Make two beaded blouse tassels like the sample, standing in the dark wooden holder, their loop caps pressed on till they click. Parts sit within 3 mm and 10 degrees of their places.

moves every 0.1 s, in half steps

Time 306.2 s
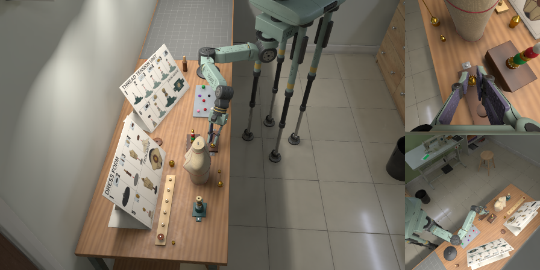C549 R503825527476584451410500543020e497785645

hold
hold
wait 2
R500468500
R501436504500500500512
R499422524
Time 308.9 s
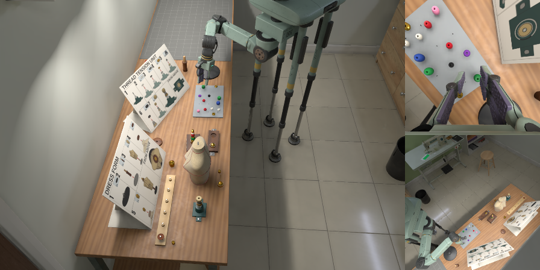C549 R492820637487598487424499565032e516784729

R494526543502508490500
R498522523502504496500
R502516509502502499500
R503512503
R501508502
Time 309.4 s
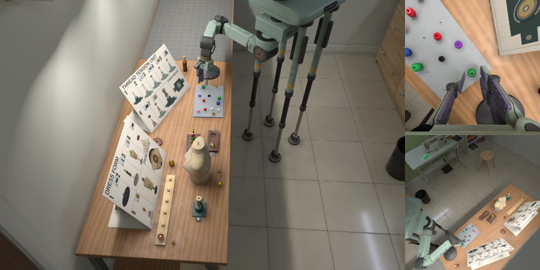C549 R492825642490599489426500567032e519787734

hold
hold
hold
R502518499
R502532499e500526503
R502534499
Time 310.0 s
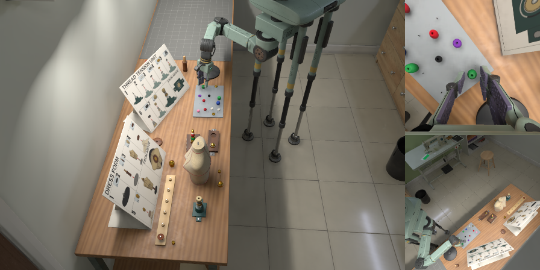C549 R492829642490599489426500567032e519790734

R502528499
R500518500
R500508500
hold
R500500500500500500483
hold
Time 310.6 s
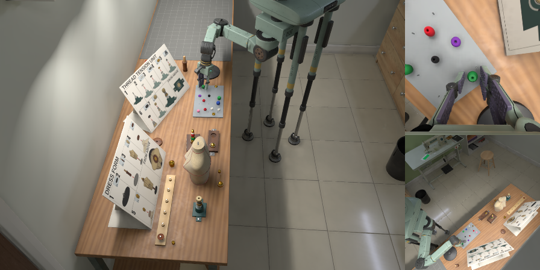C549 R492833642490599489426500567031e519792734

hold
hold
hold
hold
hold
hold
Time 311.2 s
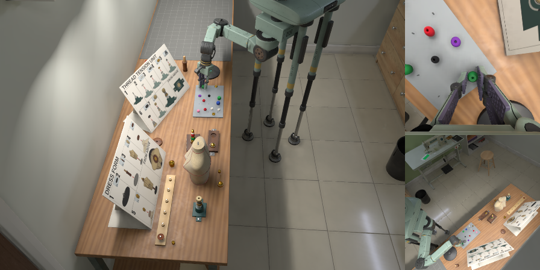C549 R492833642490599489426500567020e519792734

R501470492500498503500
R502440480499496506500
R507440445499488511500
R512456410495480517500
R516470389492476525500
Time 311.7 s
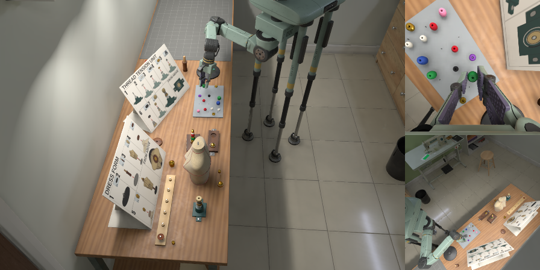C549 R494821628482597486420494560020e513784726

R515474385487478529500
R516478384484478528500
R518480385483480527500
R518476385482482522500
R519472387484482518500
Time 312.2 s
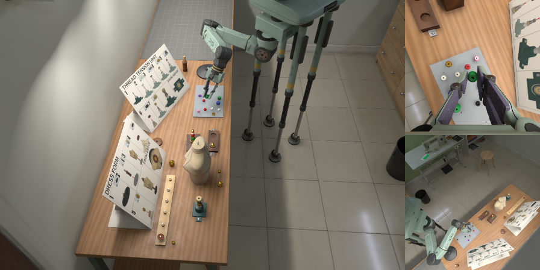C549 R498815598465588469413481546020e502778706

R516474387488484510500
R515476385493486501500
R509478384500488490500e477494390
R508480386506488485500
R506480384513488481500
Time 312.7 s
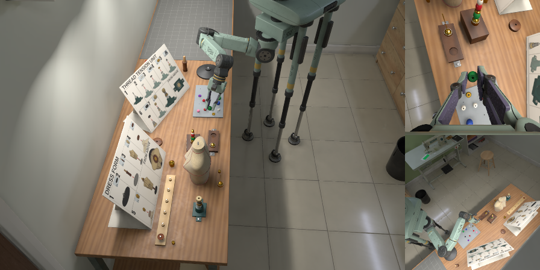C549 R501809568473590465408486535020e496774679

R506480384516490479500
R506486387519492479500
R506488390520492481500
R507492394519492482500
R505498408516494487500
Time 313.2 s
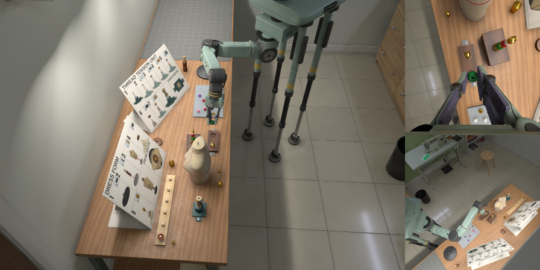C549 R503805539493598481404499527020e502769641

R503508431511496491500
R501516450507496497500
R500518477
R499516496500500500500
R497512503
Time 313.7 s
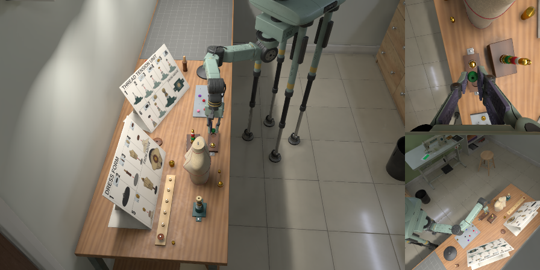C549 R504808531496599486403500525020e508770627

R498508501
hold
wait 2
R499502498
R498504494
R498506491
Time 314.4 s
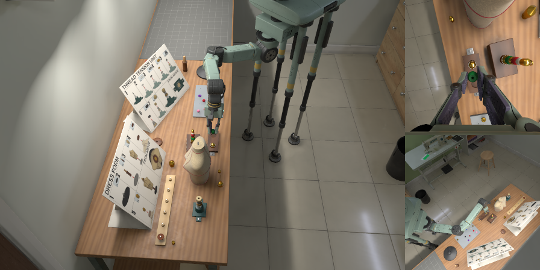C549 R503810530497599486403500525020e508771627

R498506488
R498506488
R498506491
R498506491
R499508496
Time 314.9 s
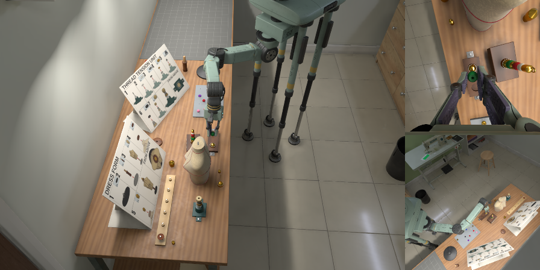C549 R503811528497599486403500525020e509772624

R500512497
R500510500
R500506500
hold
hold
